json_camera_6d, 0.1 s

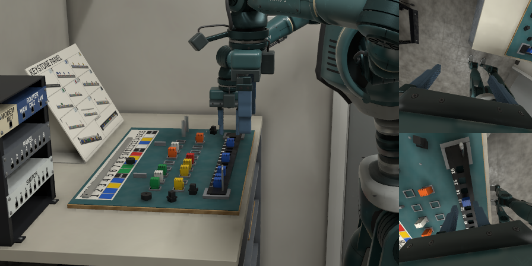R 85 -8 1842, 1 95 30, 99 3 -10, 35. L 83 -29 1126, 2 96 30, 14 -29 95, 110. Base. Camera 1487, -2 -96 -30
{"right": {"position": [0.085, -0.008, 1.842], "rotation": [0.107, -0.299, 0.948, 0.994, 0.026, -0.104], "gripper": 0.035}, "left": {"position": [0.083, -0.029, 1.126], "rotation": [-0.990, -0.025, 0.138, 0.139, -0.295, 0.945], "gripper": 0.110}, "base": [0.000, 0.000, 0.000]}

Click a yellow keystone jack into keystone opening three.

{"right": {"position": [0.073, -0.017, 1.821], "rotation": [-0.181, -0.288, 0.940, 0.983, -0.067, 0.169], "gripper": 0.035}, "left": {"position": [0.083, -0.029, 1.126], "rotation": [-0.990, -0.025, 0.138, 0.139, -0.295, 0.945], "gripper": 0.110}, "base": [0.000, 0.000, 0.000]}
